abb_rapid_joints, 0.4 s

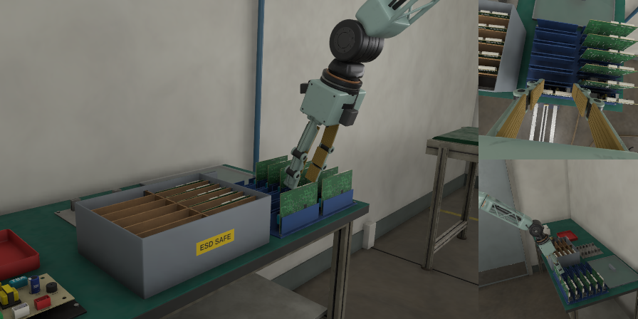R joints 4 48 81 2 31 -6, 1052 -70 874, 34 -1 -94, 0 -100 1, 74. Torso joints 24. Base. Camera 464 761 1160, 68 -70 -24, -71 -70 2
MoveAbsJ [4.3,48.2,80.6,2.1,31.2,-5.9], vmax, fine, tool0;
g_MoveTo 74.4;
Set_torso [24.4];
Set_base [0.0,0.0,0.0];

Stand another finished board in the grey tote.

MoveAbsJ [4.3,47.0,80.0,2.0,33.1,-5.7], vmax, fine, tool0;
g_MoveTo 66.4;
Set_base [0.1,0.0,0.0];
